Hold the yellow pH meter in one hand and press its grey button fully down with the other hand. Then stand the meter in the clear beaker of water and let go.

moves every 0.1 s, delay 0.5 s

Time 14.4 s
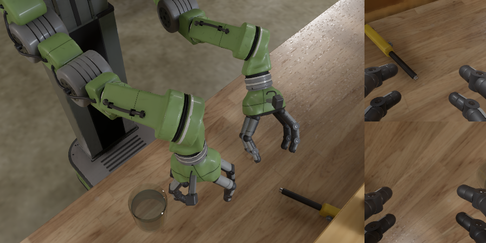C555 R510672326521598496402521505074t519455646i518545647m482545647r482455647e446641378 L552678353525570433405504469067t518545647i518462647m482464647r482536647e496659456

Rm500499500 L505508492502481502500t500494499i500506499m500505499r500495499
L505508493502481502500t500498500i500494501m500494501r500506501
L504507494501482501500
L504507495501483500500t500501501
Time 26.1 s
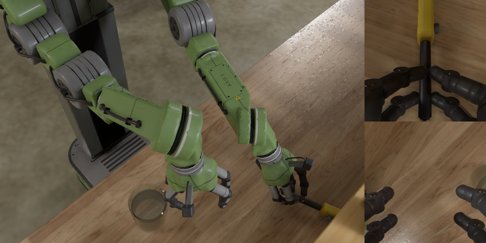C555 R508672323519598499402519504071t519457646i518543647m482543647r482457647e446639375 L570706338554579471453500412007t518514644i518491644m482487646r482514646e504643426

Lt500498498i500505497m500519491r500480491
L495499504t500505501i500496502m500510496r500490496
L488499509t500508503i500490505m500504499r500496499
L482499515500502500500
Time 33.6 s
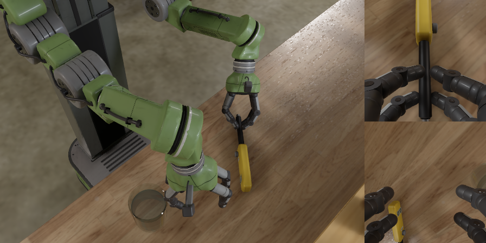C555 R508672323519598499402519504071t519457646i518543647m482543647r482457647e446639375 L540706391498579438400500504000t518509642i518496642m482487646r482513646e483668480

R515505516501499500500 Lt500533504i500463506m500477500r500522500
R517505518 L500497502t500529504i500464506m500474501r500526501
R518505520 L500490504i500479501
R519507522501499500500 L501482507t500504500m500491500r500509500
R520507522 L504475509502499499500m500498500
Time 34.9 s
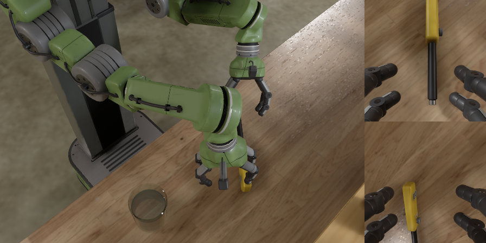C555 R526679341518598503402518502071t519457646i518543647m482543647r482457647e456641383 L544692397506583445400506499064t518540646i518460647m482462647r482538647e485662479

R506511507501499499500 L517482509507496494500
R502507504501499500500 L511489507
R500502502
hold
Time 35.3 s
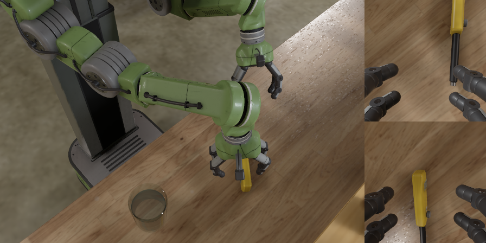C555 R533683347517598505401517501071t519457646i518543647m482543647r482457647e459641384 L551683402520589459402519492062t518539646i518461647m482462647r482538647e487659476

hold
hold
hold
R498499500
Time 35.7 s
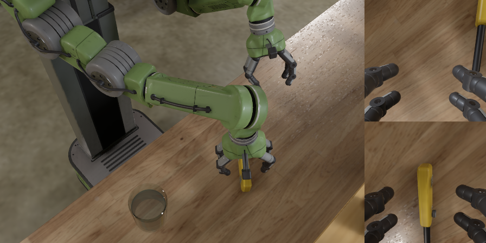C555 R536688350517598507401517500071t519457646i518543647m482543647r482457647e461642385 L559676406529590469404527489061t518538646i518461647m482462647r482538647e491655472

L498500499
R498499500
hold
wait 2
R501512501t500505500i500495500m500495500r500505500
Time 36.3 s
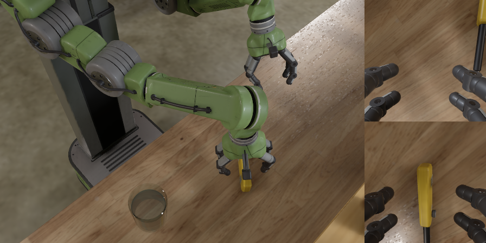C555 R536688350517598507401517500071t519457646i518543647m482543647r482457647e461642385 L559676406529590469404527489061t518538646i518461647m482462647r482538647e491655472

R503525501t500511500i500490500m500490500r500511500
R504532502t500512500i500488500m500488500r500512500
R505532503t500507500i500493500m500493500r500507500
R504531503t500508499i500488498m500488498r500512498
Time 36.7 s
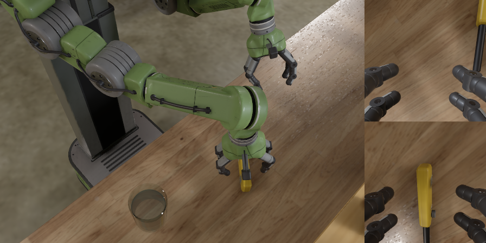C555 R536688350517598507401517500071t519457646i518543647m482543647r482457647e461642385 L559676406529590469404527489061t518538646i518461647m482462647r482538647e491655472

R503526502t500502500i500498500m500498500r500502500
R501518501t500505499i500492498m500492498r500508498
R500512501t500515496i500479494m500479494r500520494
R500506501t500500501i500501501m500501501r500499501
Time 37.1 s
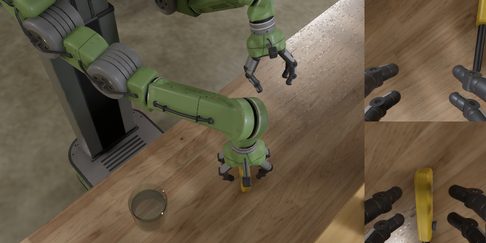C555 R538698351516598507401516500050t519468646i518533647m482533647r482467647e461644385 L559676406529590469404527489061t518538646i518461647m482462647r482538647e491655472

R499502501i500507502
Rt500491502i500512503m500511503r500489503
Rt500497501m500505501r500495501 L499499500
Rt500504500i500501502m500496500r500503500
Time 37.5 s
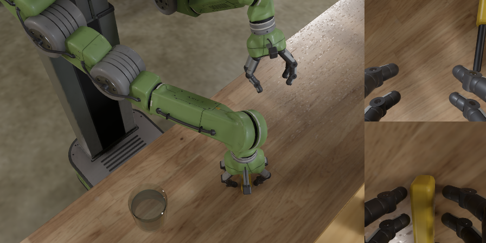C555 R540709351517598507401517500028t519477645i518521644m482521644r482479644e462645386 L559676406529590469404527489061t518538646i518461647m482462647r482538647e491655472

Ri500498501m500494500r500506500
Rt500506500i500497501
R498501501t500506500i500496501m500494500r500506500
Rt500506500i500496501m500494500r500506500
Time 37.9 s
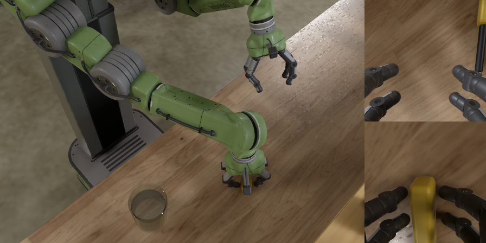C555 R540709351517598507401517500036t519472647i518524645m482528647r482471647e462645386 L559676406529590469404527489061t518538646i518461647m482462647r482538647e491655472

Rt500506500i500496501m500494500r500506500
Rt500501500i500495500m500499500r500506500
Rt500506498i500492498m500491497r500508497
Rt500518492i500476489m500474488r500524489
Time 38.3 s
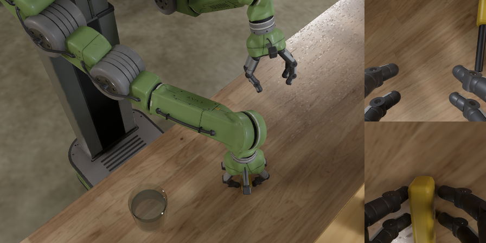C555 R540709351517598507401517500028t519478647i518522646m482522647r482477647e462646386 L559676406529590469404527489061t518538646i518461647m482462647r482538647e491655472

Rt500528486i500463479m500461478r500537479
Rt500530483i500460475m500458474r500540475
Rt500529484m500459475r500539476
hold
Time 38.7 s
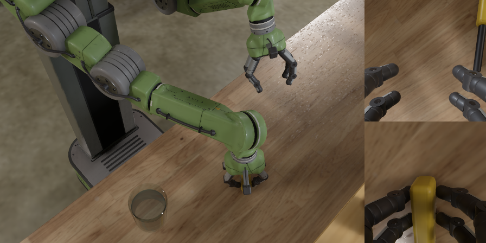C555 R540709351517598507401517500022t519481647i518519647m482519647r482482647e462645386 L559676406529590469404527489061t518538646i518461647m482462647r482538647e491655472

hold
hold
hold
R498490500
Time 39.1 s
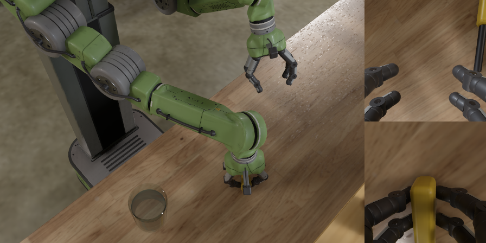C555 R540709351517598507401517500018t519484646i518517646m482517646r482484646e462646386 L559676406529590469404527489061t518538646i518461647m482462647r482538647e491655472

R498479500
R499470499
R497468499
R495466498
R495466497
R494470496
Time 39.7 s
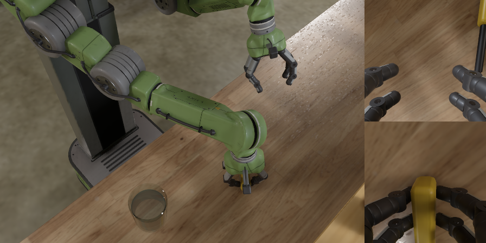C555 R540707351517598507401517500018t519484646i518517646m482517646r482484646e462646386 L559676406529590469404527489061t518538646i518461647m482462647r482538647e491655472

R493477496
R495487497
R498494499
hold
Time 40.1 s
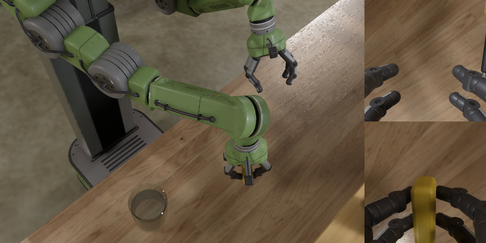C555 R539692350517598507402517500018t519484646i518517646m482517646r482484646e462642385 L559676406529590469404527489061t518538646i518461647m482462647r482538647e491655472

hold
R496491500495500501500
R493483497490499502500
R489476493486499504500
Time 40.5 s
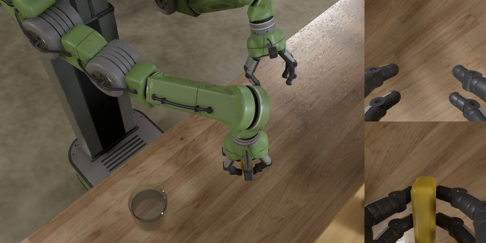C555 R537686349517598507401517500018t519484646i518518646m482517646r482484646e462640384 L559676406529590469404527489061t518538646i518461647m482462647r482538647e491655472

R484472489484499505500
R479469487483499505500
R477469485483499506500
R475469483483500506500
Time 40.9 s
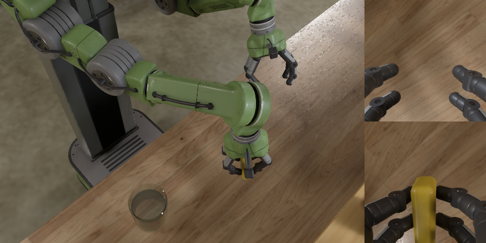C555 R537684348516599502401516499018t519484646i518518646m482517646r482484646e462640385 L559676405529591469404527489061t518538646i518461647m482462647r482538647e491655472

R474470482483500506500
R473471483483500507500
R473471483483500507500
R473472483483500507500
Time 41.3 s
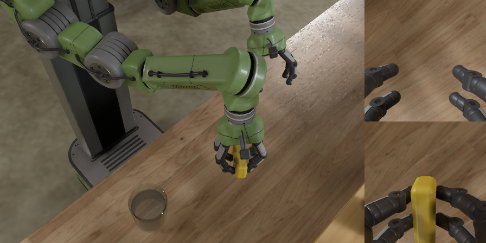C555 R528671342509597477401508494018t519484646i518518646m482517646r482484646e459639390 L559676406529590469404527489061t518538646i518461647m482462647r482538647e491655472

R473473484483500508500
R473474484483500508500
R473475484483500508500
R474477486483500508500
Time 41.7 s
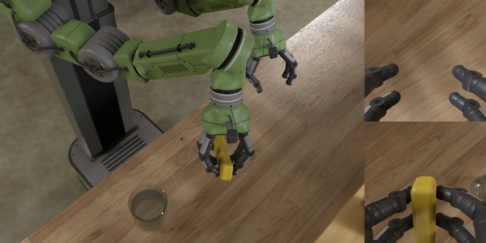C555 R518659334502589454400499493018t519484646i518518646m482517646r482484646e455638394 L559676406529591469404527489061t518538646i518461647m482462647r482538647e491655472

R475478487483500508500
R476481488483501508500
R476483489483501508500
R478487491483501508500
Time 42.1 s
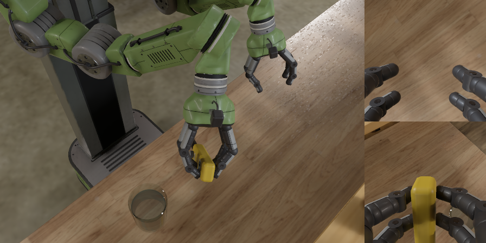C555 R507648326494575434401487494018t519484646i518518646m482517646r482484646e451640397 L559676406529590469404527489061t518538646i518461647m482462647r482538647e491655472

R481490492483501508500
R485494495484502507500
R488497498486502507500
R493500502488501506500
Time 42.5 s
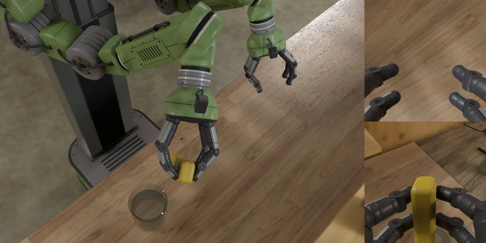C555 R498640321487558420403476498018t519484646i518518646m482517646r482484646e447643399 L559676406529590469404527489061t518538646i518461647m482462647r482538647e491655472

R497503504490501505500
R499502504494501503500
R499501502
hold
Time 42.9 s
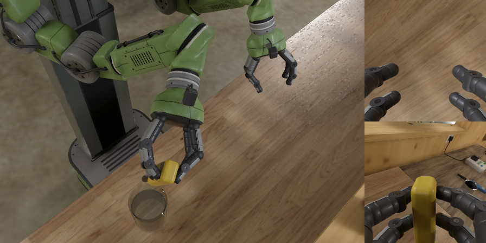C555 R490636318480534408406466508018t519484646i518518646m482517646r482484646e441651403 L559676406529590469404527489061t518538646i518461647m482462647r482538647e491655472

hold
R500503501498503501500
R501509501496506501500t500527486i500460475m500459474r500538478
R501519501496505501500
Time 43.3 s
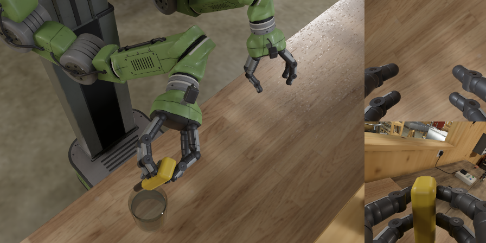C555 R490636319478524406408462512018t519484646i518518646m482517646r482484646e439654405 L559676406529590469404527489061t518538646i518461647m482462647r482538647e491655472

R500528501497503501500
R499534501
R498536501
R498535501
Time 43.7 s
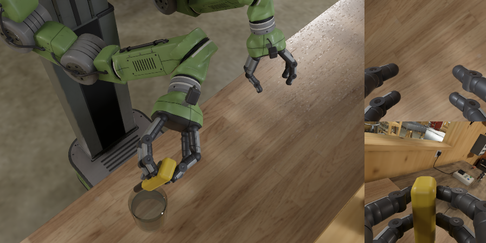C555 R490638319474522406409462517018t519484646i518517646m482517646r482484646e441654405 L559676406529590469404527489061t518538646i518461647m482462647r482538647e491655472

R499531501
R499526500
R499521500
R499516500
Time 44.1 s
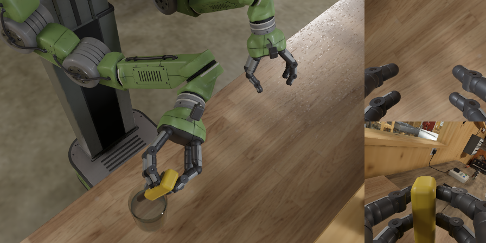C555 R490650319471519406410461520018t519484646i518517646m482517646r482484646e440658405 L559676406529590469404527489061t518538646i518461647m482462647r482538647e491655472

R499511501
R499505501
hold
R498501501
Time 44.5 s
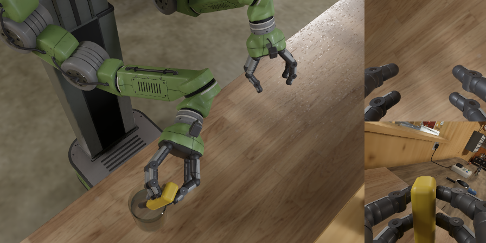C555 R490663319471519406410461520018t519484646i518517646m482517646r482484646e438661406 L559676406529590469404527489061t518538646i518461647m482462647r482538647e491655472

hold
Rt500521490i500468483m500467482r500530485
R499501500501500500500t500507497i500488496m500488496r500511496
R500501499t500499500i500501500m500500501r500499500
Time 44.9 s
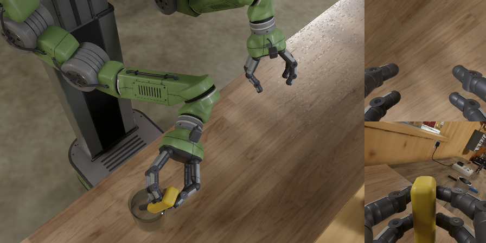C555 R490666319471519406410461520018t519484646i518517646m482517646r482484646e437663406 L559676406529590469404527489061t518538646i518461647m482462647r482538647e491655472

R501501499501500500500t500499500i500501500m500501500r500499500
R501501499501500501500t500499500i500502500m500501500r500499500
Rt500499500i500502500m500501499r500498500
R500500500t500495500i500505500m500505499r500494500
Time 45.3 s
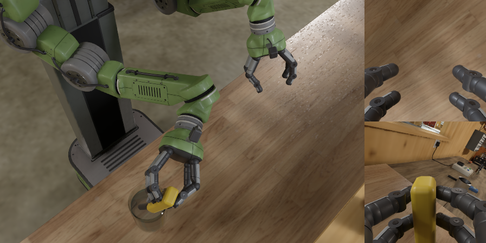C555 R490667319471519406410461520018t519484646i518518646m482518646r482484646e437663406 L559676406529590469404527489061t518538646i518461647m482462647r482538647e491655472

R499500500500500500500t500488500i500511500m500512499r500488500
R500499502t500484500i500515500m500515500r500484500
R502496509t500483500i500518500m500517500r500482500
R505493518t500482500i500519500m500517500r500482500
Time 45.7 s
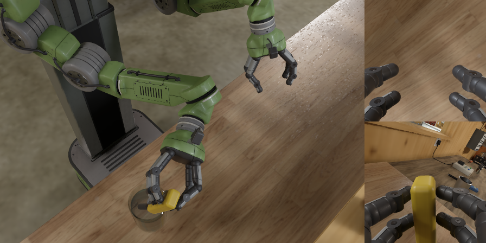C555 R491667318471520407411460519024t519481646i518520646m482521647r482481646e438662406 L559676406529590469404527489061t518538646i518461647m482462647r482538647e491655472

R506490526t500483500i500519500m500518500r500482500
R508486531t500488500m500514500r500486500
R509481533m500508500r500492500
R509478532
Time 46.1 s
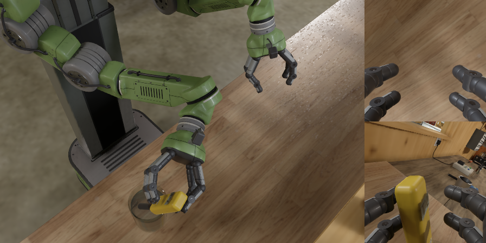C555 R492667319471520407411459519056t519464647i518535647m482535646r482465646e439662406 L559676406529590469404527489061t518538646i518461647m482462647r482538647e491655472

R508477527
R506479520
R502487511
hold
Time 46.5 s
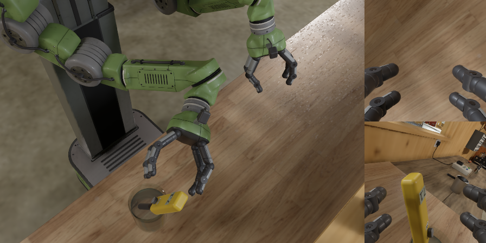C555 R495663330471520406411459519090t519447647i518553647m482552647r482448647e439661409 L559676406529590469404527489061t518538646i518461647m482462647r482538647e491655472

hold
hold
hold
hold
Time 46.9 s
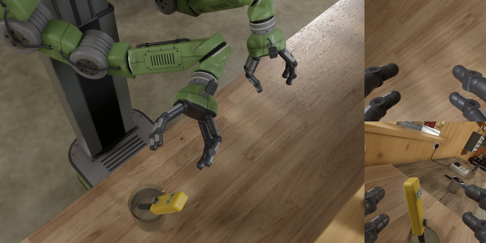C555 R498654340471520406411460519092t519446647i518554647m482554647r482446647e442657413 L559676406529590469404527489061t518538646i518461647m482462647r482538647e491655472

hold
hold
hold
hold
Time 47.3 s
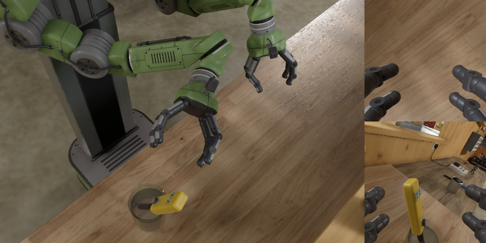C555 R498654340471520407411459519092t519446647i518554647m482554647r482446647e442657413 L559676406529590469404527489061t518538646i518461647m482462647r482538647e491655472

hold
hold
hold
hold
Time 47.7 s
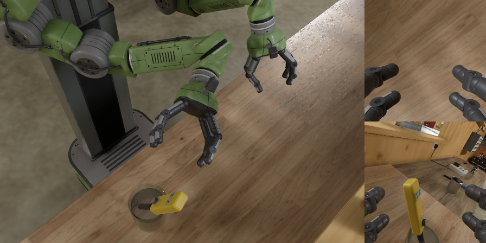C555 R498654340471520407411459519092t519446647i518554647m482554647r482446647e442657413 L559676406529590469404527489061t518538646i518461647m482462647r482538647e491655472

done
